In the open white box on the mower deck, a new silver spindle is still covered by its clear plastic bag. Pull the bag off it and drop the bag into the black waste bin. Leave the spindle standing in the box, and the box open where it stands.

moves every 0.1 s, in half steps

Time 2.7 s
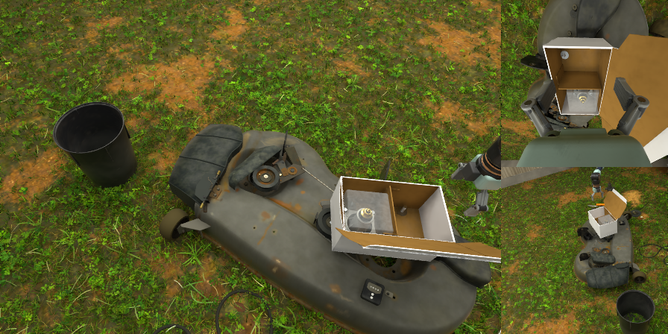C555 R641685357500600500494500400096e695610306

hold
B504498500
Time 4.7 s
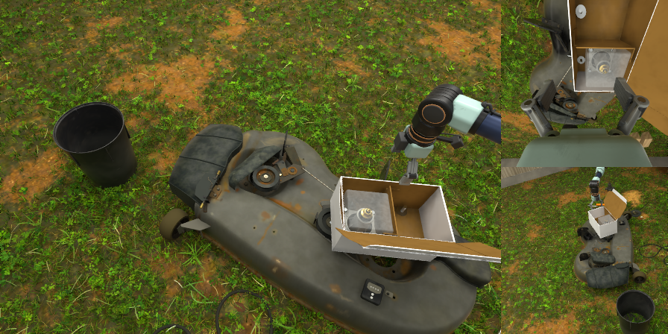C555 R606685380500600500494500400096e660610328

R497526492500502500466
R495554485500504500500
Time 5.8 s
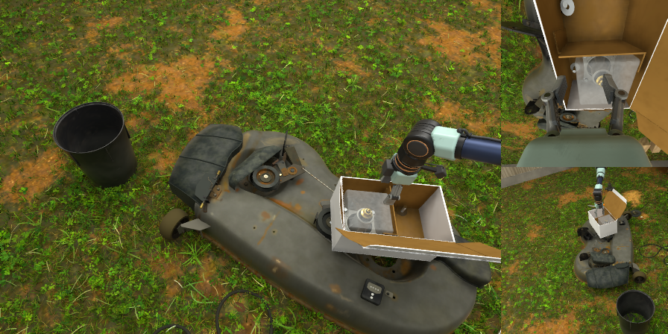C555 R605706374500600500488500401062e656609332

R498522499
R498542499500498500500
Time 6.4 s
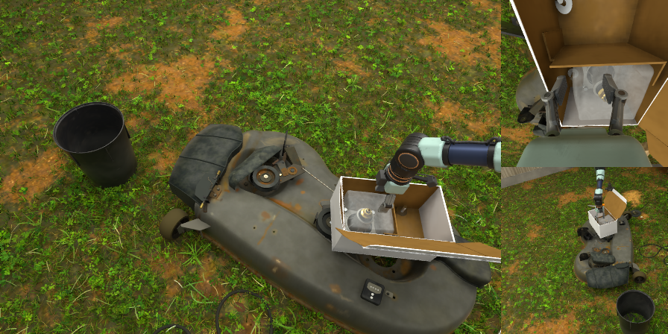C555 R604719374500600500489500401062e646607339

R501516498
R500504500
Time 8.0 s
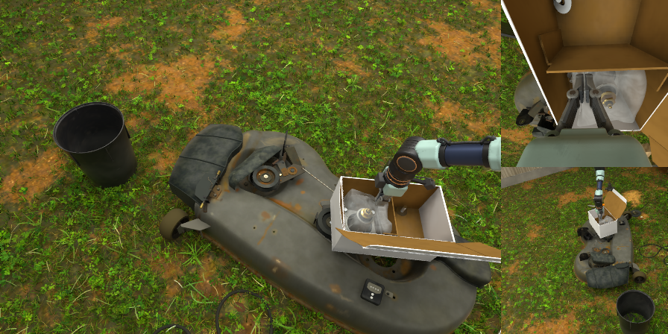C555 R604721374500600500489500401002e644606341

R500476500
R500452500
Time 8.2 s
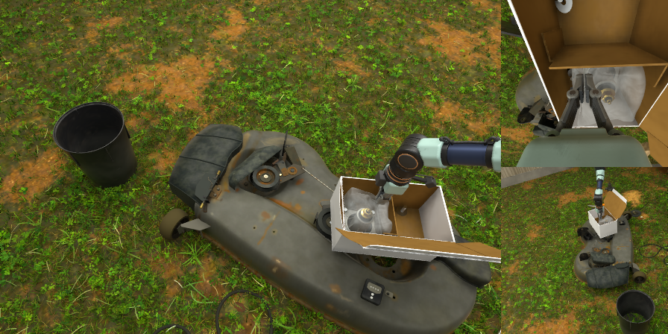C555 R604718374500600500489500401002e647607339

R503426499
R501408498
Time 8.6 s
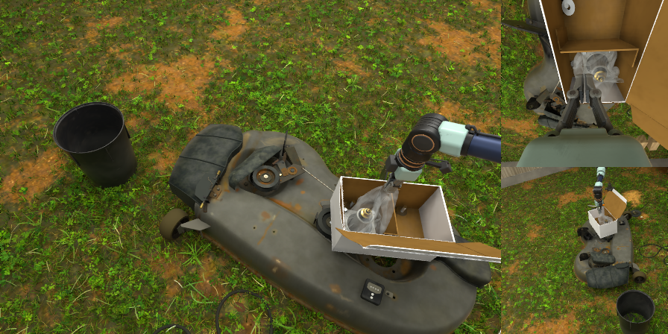C555 R604698373499600500489500401002e659610329

R499398502499500497500
R500398504
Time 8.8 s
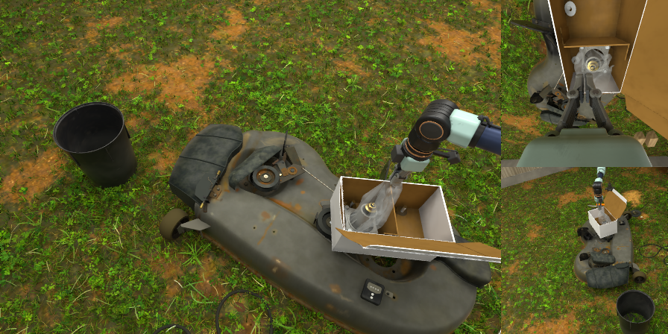C555 R604687373500600500489500401002e662610327

R500396504
R494398504
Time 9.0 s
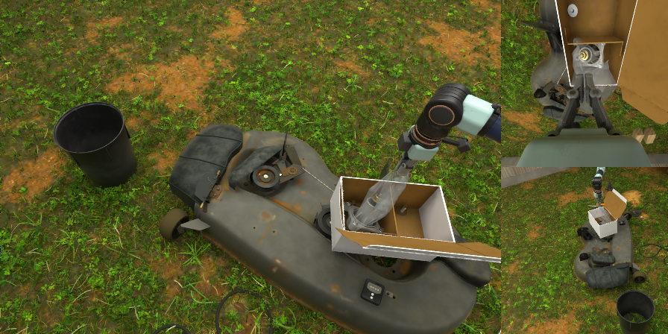C555 R604676373500600501489500401002e663610325

R480398507
R464404513
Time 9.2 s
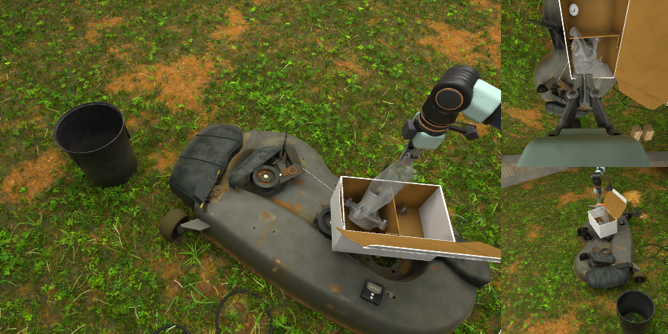C555 R602666374500600501489501401002e663610326

R441420521
R425438525
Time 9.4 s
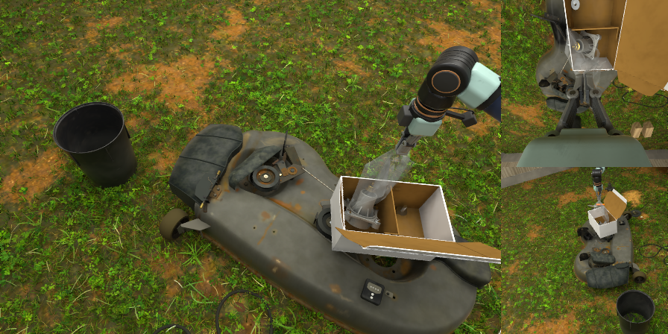C555 R595658376500600500489500401002e658610330

R418464526
R427482524
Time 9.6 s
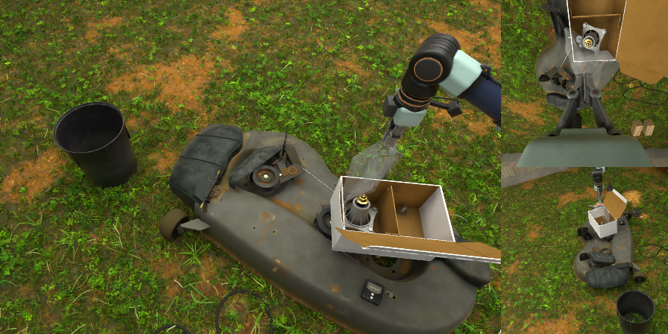C555 R587655379501600500489500401002e650608335

R457492515
hold
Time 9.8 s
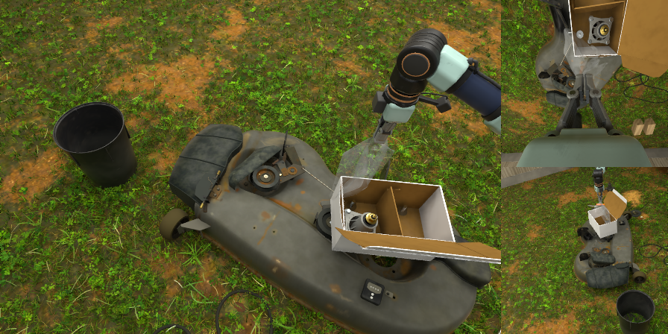C555 R583654381501600500489500401002e645607338

R500500500
hold
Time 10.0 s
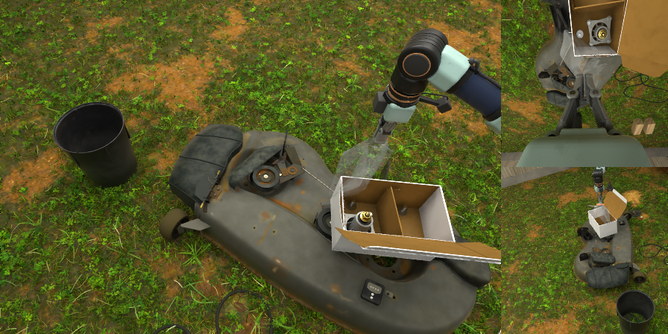C555 R583654380500600500489500401002e645607338

hold
hold
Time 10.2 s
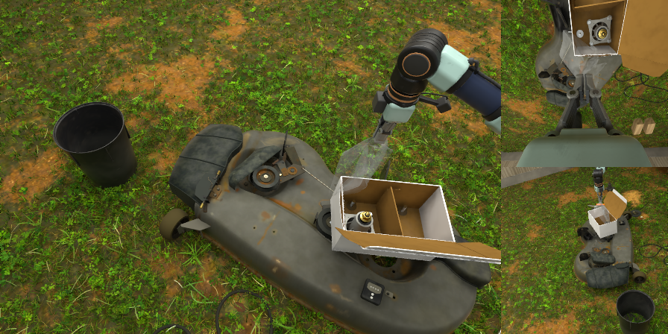C555 R583654381500600500489500401002e645607338

hold
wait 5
B501499500
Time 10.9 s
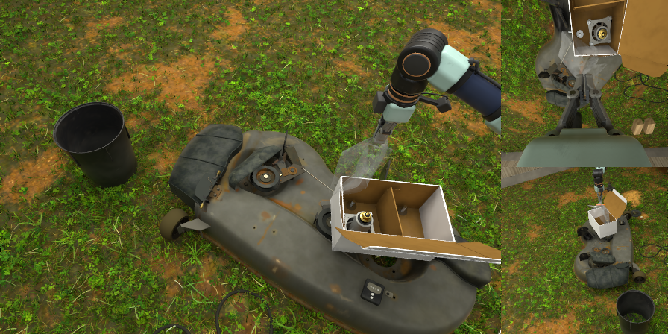C555 R583654381500600500489500401002e645607338

B505497501
B510494503
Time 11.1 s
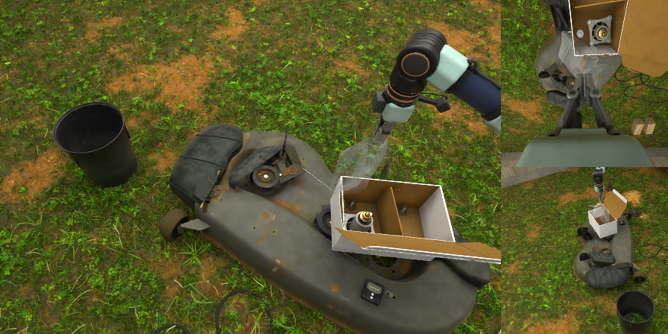C555 R582654381500600500489500401002e644607338

B516491504
B521488505
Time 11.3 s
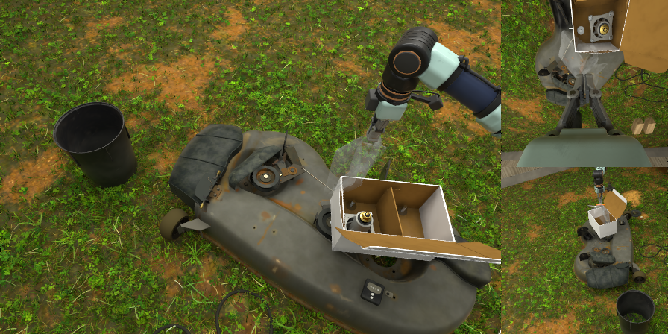C555 R578654383500600500490500401002e641607340

B525485505
B529482506
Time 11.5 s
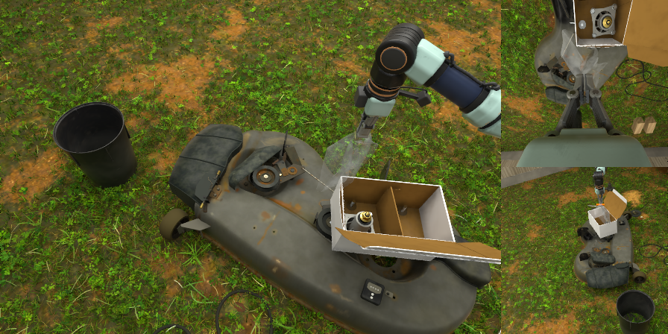C555 R572654386500600500491500400002e636607343

B534479508
B538477509
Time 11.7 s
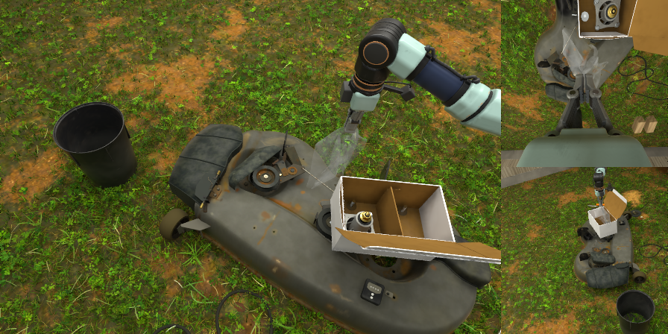C555 R564654390500600500492500400002e629607348

R498500499 B543475510
B546472510
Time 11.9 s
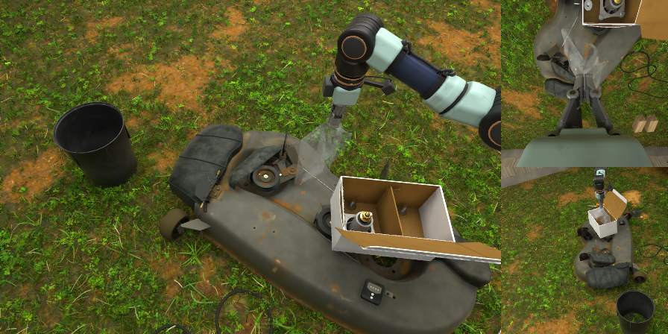C555 R554654394500600500493500400002e620607353

B549470511
B553468512
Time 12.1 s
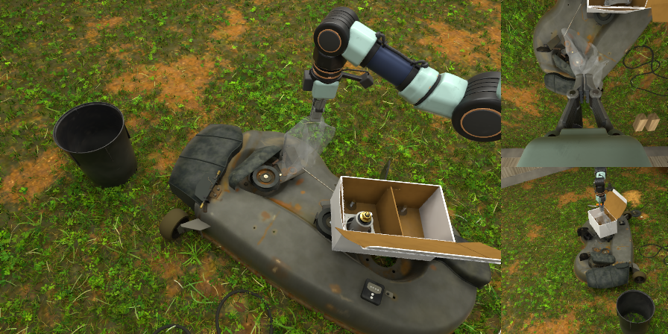C555 R543654399501600500495500400002e610607359

B557467513
B558466514
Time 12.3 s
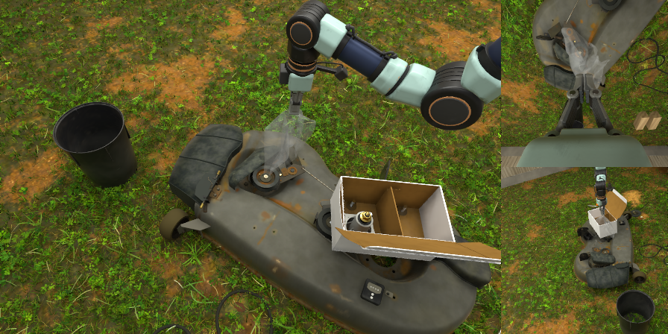C555 R529654405500600500497500400002e598607366

B559465514
B561464514
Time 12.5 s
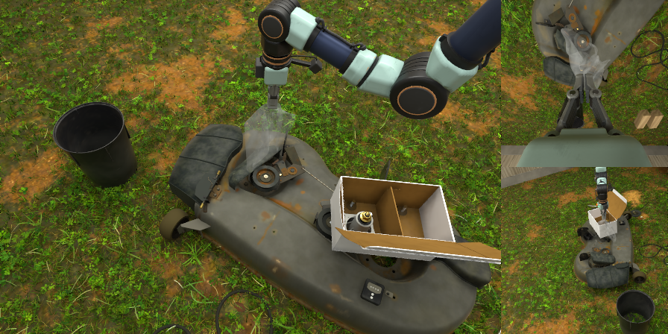C555 R516654410500600500499500400002e585607373

B563463514
B564462514
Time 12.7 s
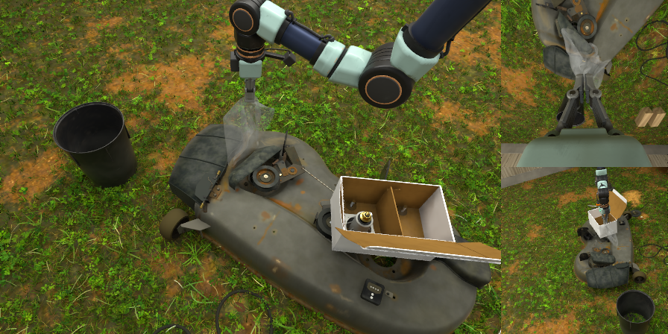C555 R501654416500600500501500400002e571607379

B565461515
B564462515
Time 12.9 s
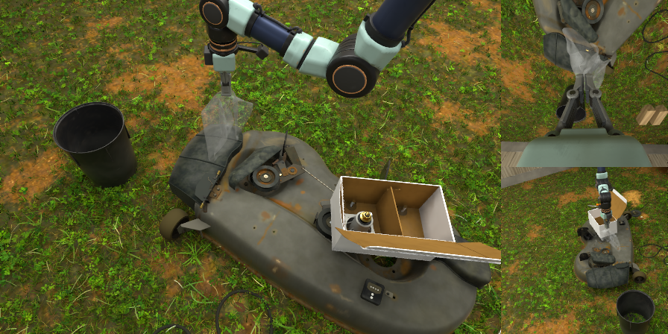C555 R485654422500600500503500400002e556607387

B565462515
B565462514
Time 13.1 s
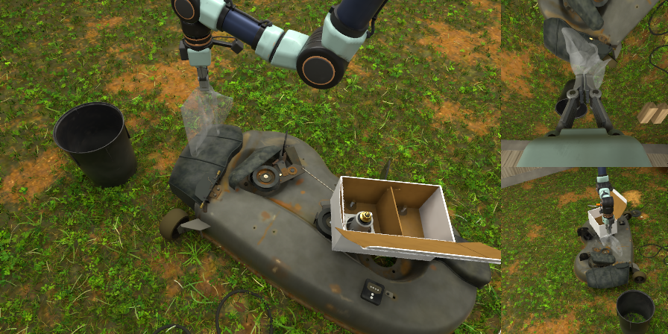C555 R470654426500600500506500400002e542607393

B563462514
B562463514
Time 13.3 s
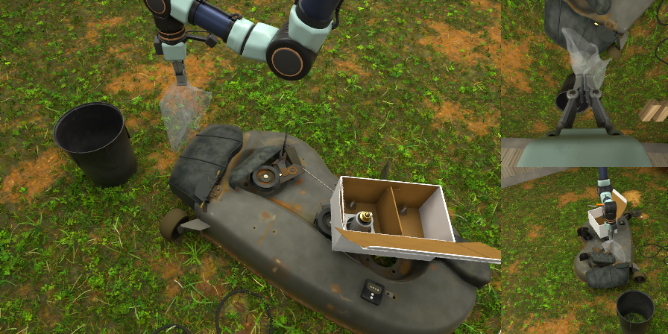C555 R454654431500600500508500400002e527607399

B560464514
B558466514
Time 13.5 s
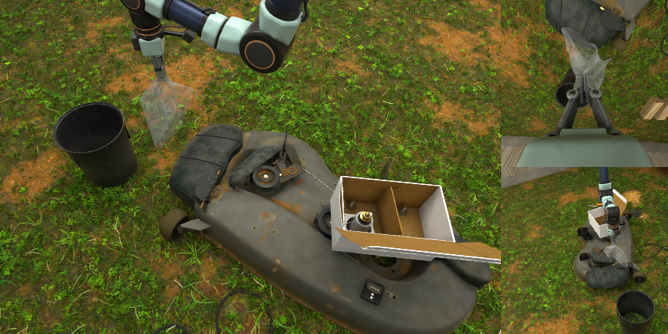C555 R440654435500600500510500400002e513607405

B555467513
B553468512
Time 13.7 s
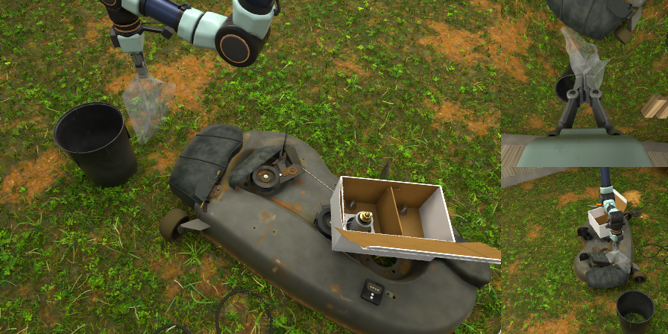C555 R427654438501600500512500401002e500607410

B551470511
B547473510
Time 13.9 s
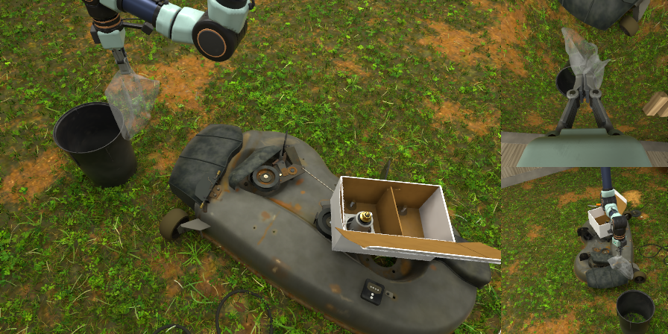C555 R414654442500600500513500401002e488607414

B544474510
B539476509
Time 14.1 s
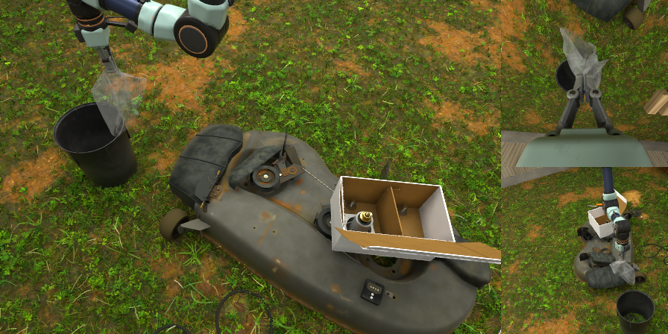C555 R404654444500600500515500401002e478607418

B535479508
B531482507
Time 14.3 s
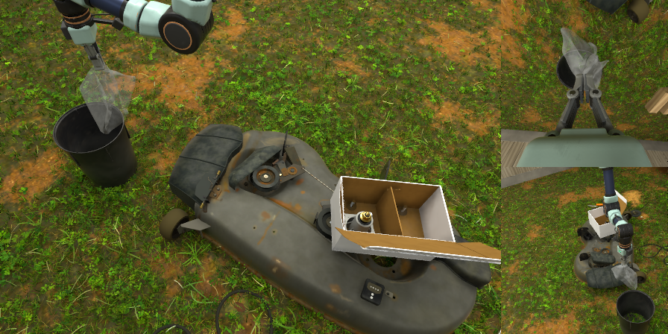C555 R396654446500600500516500401002e469607420

B527484507
B521487505
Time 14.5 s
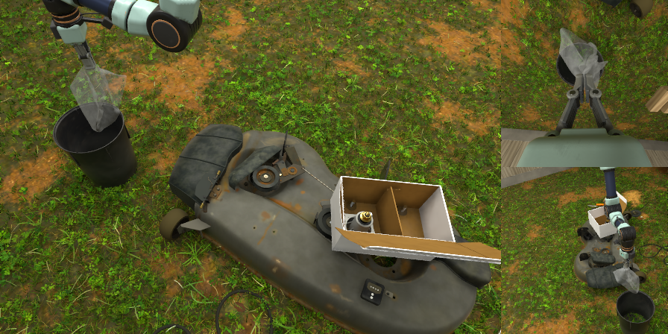C555 R389654447500600500517500401002e463607422

B517490504
B512493503
